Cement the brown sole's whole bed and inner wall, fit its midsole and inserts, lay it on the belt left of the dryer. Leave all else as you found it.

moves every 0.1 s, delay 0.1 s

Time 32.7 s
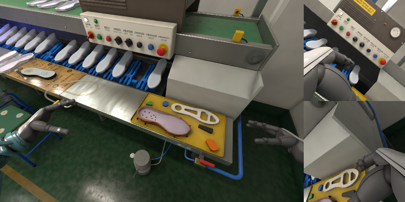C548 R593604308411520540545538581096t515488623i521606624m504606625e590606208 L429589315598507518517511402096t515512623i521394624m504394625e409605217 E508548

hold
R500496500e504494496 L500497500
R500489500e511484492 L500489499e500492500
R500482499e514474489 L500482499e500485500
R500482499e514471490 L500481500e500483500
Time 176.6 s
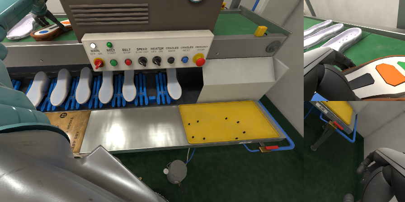C550 R652620223515599496531499595030t516516607i516578607m506543574e594571146 L381562424514587546595502468087t515506625i521404625m504404626e398534321 E536550

Lt500506499i500491499
Lm500493499
Lt500502499
hold
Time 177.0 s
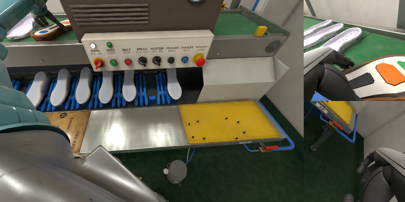C550 R652620223515599496531499595030t516516607i516578607m506543574e594571146 L381562424514587546595502468096t515512623i521394624m504394626e398534321 E536550

hold
L500491500
L500476500
L500467496
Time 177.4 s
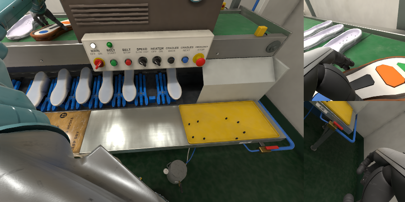C550 R652619223515599496531499595030t516516607i516578607m506543574e594571146 L381560424514588546595502468096t515512623i521394624m504394625e398533321 E536550

L499468488500502501500
L498477475500504501500
L497487461500506500500
L496493452500507500500
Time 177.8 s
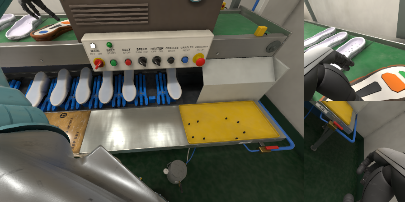C550 R652620223515599496531499595030t516516607i516578607m506543574e594571146 L380548417515588546593502464096t515512623i521394624m504394625e395533319 E536550

L496495449500508500500
L497496448499509500500
L497497448499509499500
L497497448499509499500e490528471
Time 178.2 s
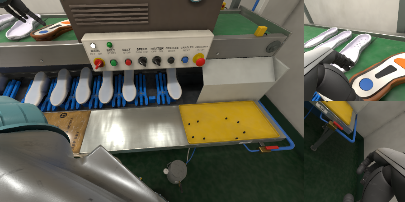C550 R652620223515599496531499595030t516516607i516578607m506543574e594571146 L379546393521587544588503452096t515512623i521394624m504394625e384550302 E536550

L497497448499508500500e492524472
L497498459499506500500e495517479
L499499479499504500500
hold
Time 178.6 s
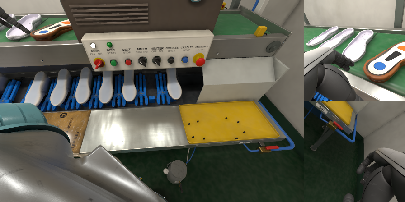C550 R652619223515599496531499595030t516516607i516578607m506543574e594571146 L378545377525587542584503445096t515512623i521394624m504394625e382557294 E536550

hold
hold
hold
hold
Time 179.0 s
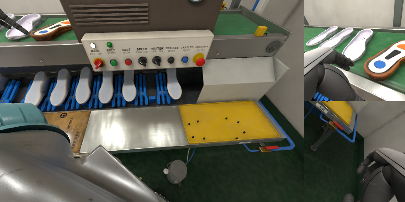C550 R652620223515599496531499595030t516516607i516578607m506543574e594571146 L378545376525588541583502444096t515512623i521394624m504394625e382558294 E536550

hold
hold
hold
hold
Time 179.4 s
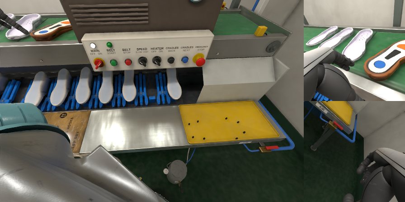C550 R652619223515599496531499595030t516516607i516578607m506543574e594571146 L378545376525588541583502444096t515512623i521394624m504394625e382557294 E536550

hold
hold
hold
hold
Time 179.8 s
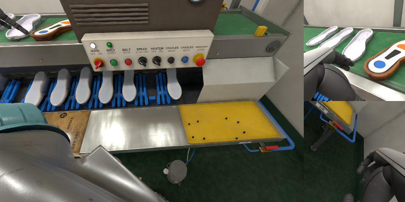C550 R652619223515599496531499595030t516516607i516578607m506543574e594571146 L378545376525588541583502444096t515512623i521394624m504394625e382557294 E536550

done
